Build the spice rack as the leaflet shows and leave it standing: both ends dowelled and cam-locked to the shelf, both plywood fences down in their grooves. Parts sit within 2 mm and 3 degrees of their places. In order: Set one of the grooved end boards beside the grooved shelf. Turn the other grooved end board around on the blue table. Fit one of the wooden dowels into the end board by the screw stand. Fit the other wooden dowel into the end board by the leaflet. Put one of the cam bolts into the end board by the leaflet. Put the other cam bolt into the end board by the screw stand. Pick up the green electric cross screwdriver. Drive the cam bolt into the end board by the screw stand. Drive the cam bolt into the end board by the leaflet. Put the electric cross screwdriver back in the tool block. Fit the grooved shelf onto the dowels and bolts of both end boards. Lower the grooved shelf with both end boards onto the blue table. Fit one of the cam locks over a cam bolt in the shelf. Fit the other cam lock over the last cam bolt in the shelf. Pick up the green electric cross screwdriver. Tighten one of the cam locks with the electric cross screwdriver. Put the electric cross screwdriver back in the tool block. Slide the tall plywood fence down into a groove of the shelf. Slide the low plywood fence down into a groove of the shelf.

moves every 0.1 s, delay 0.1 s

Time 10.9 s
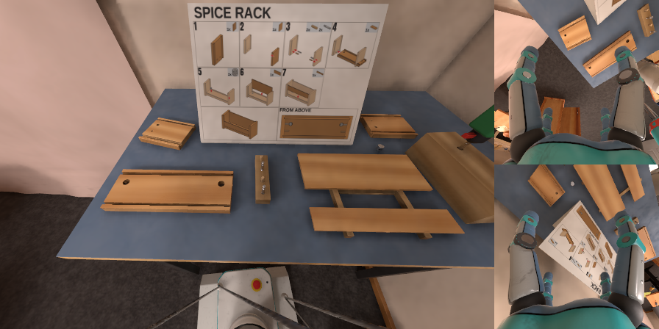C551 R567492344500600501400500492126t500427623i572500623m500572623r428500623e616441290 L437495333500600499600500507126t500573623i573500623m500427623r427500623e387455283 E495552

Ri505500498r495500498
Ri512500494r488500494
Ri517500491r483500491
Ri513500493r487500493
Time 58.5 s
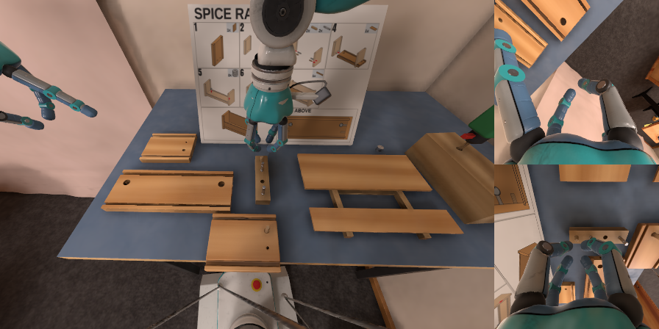C551 R510561316500600500428500431021t500483623i518500623m500518623r483500623e576478306 L413544312500600500498500400010t500512624i596500609m500489623r407500611e367463262 E495552

hold
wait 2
R501505498
R501512498500501500500
R500517498
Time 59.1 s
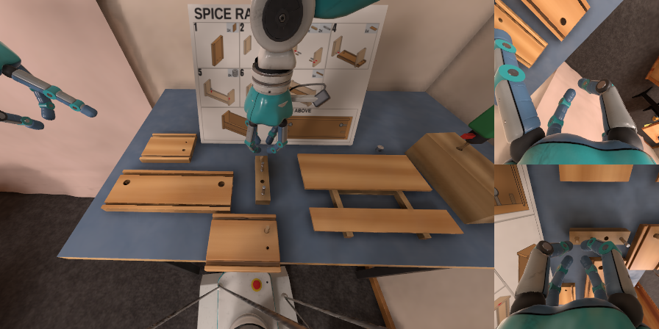C551 R510563316500600500427500431021t500483623i518500623m500518623r483500623e576479306 L413544312500600500498500400010t500512624i596500609m500489623r407500611e367463262 E495552

R500519499
R500517499e494508498
R500512499e494505499
R500507500e497505499
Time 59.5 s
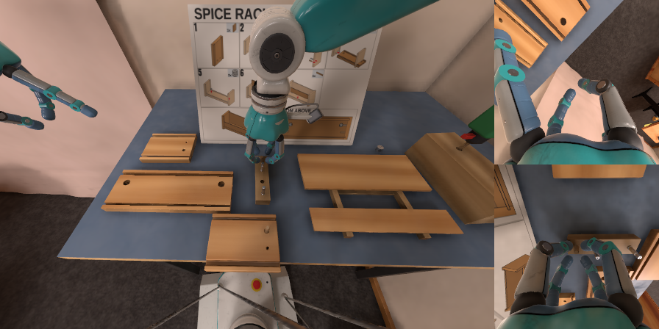C551 R510571316500600500427500432021t500483623i518500623m500518623r483500623e574484305 L413544312500600500498500400010t500512624i596500609m500489623r407500611e366463262 E495552

R501505499
R500502499
hold
hold
Rt500505500i495500500m500496500r504500500
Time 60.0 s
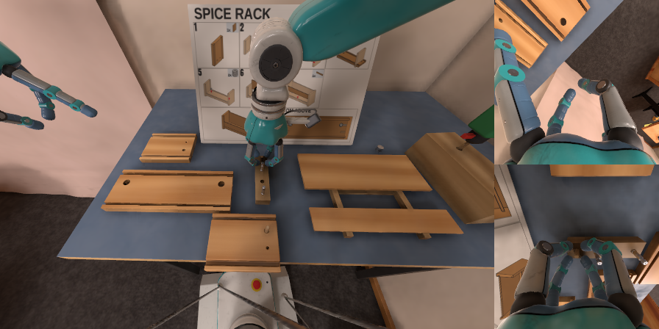C551 R510573316500600500427500432021t500483623i517500623m500518623r483500623e573485305 L413544312500600500498500400010t500512624i596500609m500489623r407500611e367463262 E495552

hold
Ri495500500r504500500
Rt500505500i495500500m500496500r504500500
Rt500505500i495500500m500496500r504500500
Ri495500500m500496500r504500500
